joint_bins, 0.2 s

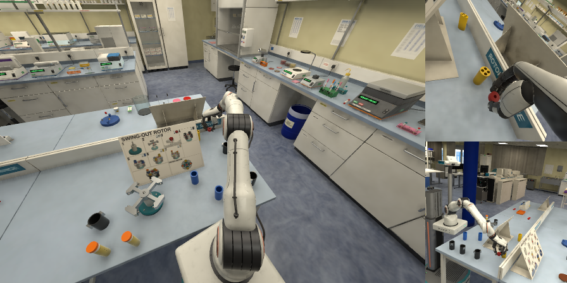R joints 33 55 53 19 72 -102, 764 -296 96, 0 1 -100, 84 54 1, 25, tips 21 42 176, 34 88 178, 9 89 178, -14 60 80, -31 59 72. Torso joints 537. Base. Camera 14 113 759, 63 -37 -68, -50 -86 0

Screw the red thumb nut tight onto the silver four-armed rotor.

128 123 134 129 126 127 20 128 127 128 128 129 128 128 129 128 128 128 128 128 128 128 128 128 128 128
